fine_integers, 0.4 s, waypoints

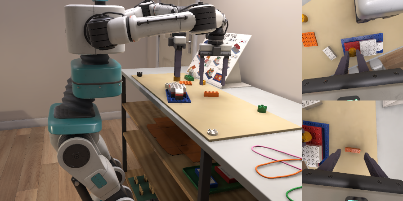R 532 -96 933, 0 0 -100, 96 -29 0, 83. L 400 -14 962, 0 0 -100, -28 -96 0, 24. Base. Camera -67 -1140 1204, 28 91 -29, 96 -29 1
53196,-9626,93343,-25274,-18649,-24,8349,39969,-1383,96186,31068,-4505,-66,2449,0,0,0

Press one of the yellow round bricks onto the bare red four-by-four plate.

53194,-9626,93329,-25274,-18646,-18,8349,39917,-1353,94256,31088,-4368,-66,1349,-10,0,0
